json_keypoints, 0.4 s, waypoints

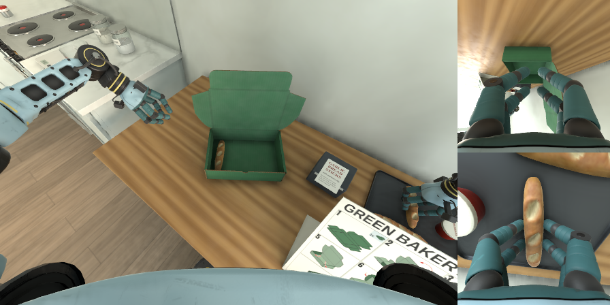R 324 -633 21, 0 0 -100, 43 90 0, 25, tips 19 -20 131, 19 21 131, -19 21 131, -19 -21 131. L 562 215 210, -3 -61 -79, 100 -4 0, 11, tips 19 14 131, 19 -14 131, -19 -14 131, -19 13 131. Base. Head 0 56. Camera 125 -1 642, 56 0 -83, 0 -100 0
{"right": {"points": [324.4, -632.2, 141.4, 314.9, -653.0, 21.4, 334.1, -612.5, 21.3], "thumb": [18.5, -20.2, 130.6], "index": [18.6, 20.8, 130.6], "middle": [-18.6, 20.8, 130.7], "ring": [-18.6, -20.7, 130.5]}, "left": {"points": [565.5, 288.4, 305.1, 577.9, 214.0, 210.4, 546.7, 215.4, 210.4], "thumb": [18.5, 13.8, 130.9], "index": [18.6, -13.6, 131.5], "middle": [-18.6, -13.9, 130.8], "ring": [-18.6, 13.5, 130.8]}, "base": [0.0, 0.0, 0.000], "head": [0.002, 0.977]}

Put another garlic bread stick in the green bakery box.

{"right": {"points": [326.7, -620.6, 213.2, 320.6, -634.4, 93.3, 333.0, -608.1, 93.2], "thumb": [18.5, -17.0, 130.0], "index": [18.6, 14.7, 128.9], "middle": [-18.6, 14.7, 129.1], "ring": [-18.6, -14.8, 128.8]}, "left": {"points": [565.4, 288.5, 305.1, 577.9, 214.0, 210.6, 546.5, 215.4, 210.6], "thumb": [18.5, 13.7, 131.2], "index": [18.6, -13.5, 131.5], "middle": [-18.6, -14.2, 131.2], "ring": [-18.6, 14.0, 131.2]}, "base": [0.0, 0.1, 0.000]}
